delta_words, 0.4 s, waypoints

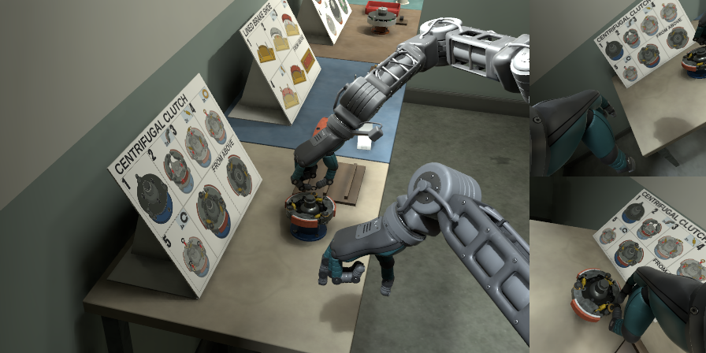R 108 729 1069, 1 100 -1, -97 0 -25, 3, tips 18 33 107, 18 58 108, 7 44 67, -10 42 60. L 142 642 685, 0 100 0, 97 0 -24, 56, tips 15 2 124, 15 -95 126, 6 -43 74, -10 -40 66. Base. Camera 802, 0 55 84, 100 -1 0

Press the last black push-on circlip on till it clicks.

R down 7 near 6 close 3t500502499i501497498m500500501r500500500 L right 0 tipaway 0 close 1t500500500m500500500r500500500 B500500500
